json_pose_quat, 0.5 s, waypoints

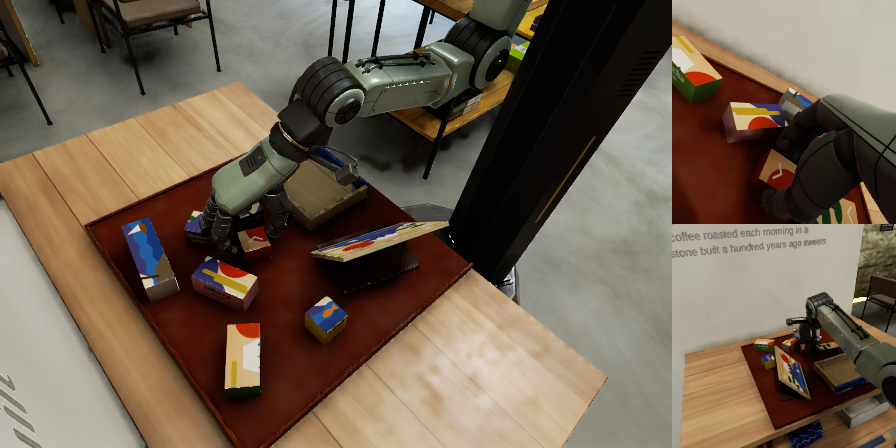R 624 236 52, 0 0 -100, 99 12 0, 49, tips 19 22 148, 30 90 150, 8 90 150, -13 48 80. Base. Camera 667 674 591, -26 -61 -75, -96 28 10
{"arm": {"position": [0.624, 0.236, 0.052], "rotation": [0.001, -0.665, -0.747, 0.002], "gripper": 0.049, "thumb": [0.019, 0.022, 0.148], "index": [0.030, 0.090, 0.150], "middle": [0.008, 0.090, 0.150], "ring": [-0.013, 0.048, 0.080]}, "base": [0.000, 0.000, 0.000]}

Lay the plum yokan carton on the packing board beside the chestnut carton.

{"arm": {"position": [0.625, 0.236, 0.052], "rotation": [0.000, -0.665, -0.747, 0.001], "gripper": 0.041, "thumb": [0.020, 0.024, 0.148], "index": [0.031, 0.086, 0.150], "middle": [0.008, 0.084, 0.150], "ring": [-0.013, 0.049, 0.080]}}
